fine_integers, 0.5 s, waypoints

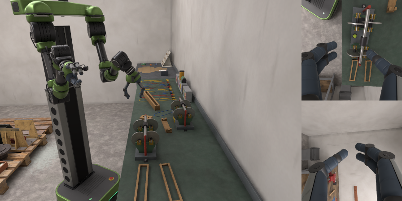R 604 -463 1409, 91 -42 -2, 2 -1 100, 15, tips 0 -16 146, 12 16 147, -12 15 147. L 577 -35 1193, -2 4 -100, 88 48 0, 60, tips 0 39 145, 12 -38 147, -12 -38 146. Base. Camera 1254 -1023 1600, -46 82 -35, 87 49 -2
60382,-46295,140863,14020,8946,8780,1484,0,-1636,14556,1151,1573,14692,-1151,1544,14662,57712,-3478,119333,-15839,-26702,-326,5968,0,3906,14526,1151,-3752,14682,-1152,-3790,14642,0,0,0

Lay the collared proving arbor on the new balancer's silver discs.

done
